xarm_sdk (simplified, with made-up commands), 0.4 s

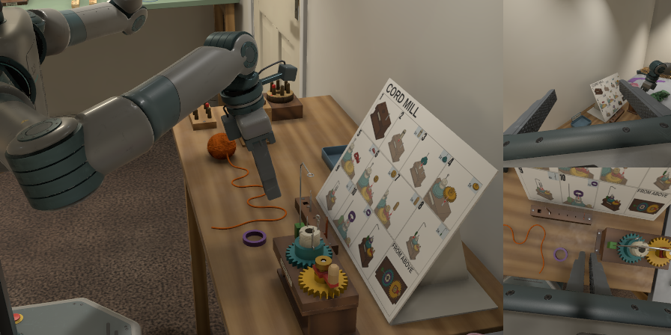R 545 -437 157, 25 0 -97, 1 -100 0, 9. L 500 159 469, 68 -73 -7, -72 -68 12, 128. Base. Camera 319 -1430 727, 17 87 -46, 98 -20 -2
right.set_servo_cartesian([545.1, -436.7, 157.5, 179.7, -14.2, 0.5])
right.set_gripper_position(63)
left.set_servo_cartesian([500.2, 158.7, 468.7, 120.4, -81.7, 12.7])
left.set_gripper_position(850)
base.move(0.0, 0.0, 0.0)

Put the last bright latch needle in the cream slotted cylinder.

right.set_servo_cartesian([618.1, -323.9, 120.4, 179.9, -9.0, 0.2])
right.set_gripper_position(65)
left.set_servo_cartesian([499.4, 158.8, 469.0, 120.6, -81.8, 12.5])
base.move(-0.1, 0.0, 0.0)
